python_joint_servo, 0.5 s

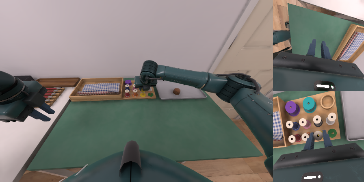R joints 81 26 -83 100 -126 84 69, 547 -65 76, 50 2 -86, 6 -100 1, 27. L joints 98 84 -79 136 -82 97 -37, 317 312 152, 15 0 -99, 99 0 15, 18. Torso joints 282. Base. Camera 113 -4 437, 75 -3 -66, -4 -100 0
right.servo_j([1.420, 0.461, -1.452, 1.738, -2.192, 1.464, 1.209])
right.gripper.move(0.027)
left.servo_j([1.716, 1.473, -1.381, 2.382, -1.435, 1.700, -0.653])
left.gripper.move(0.018)
torso.move(0.282)
base.move(0.000, 0.000, 0.000)

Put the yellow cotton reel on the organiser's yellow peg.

right.servo_j([1.403, 0.464, -1.462, 1.737, -2.210, 1.448, 1.213])
right.gripper.move(0.025)
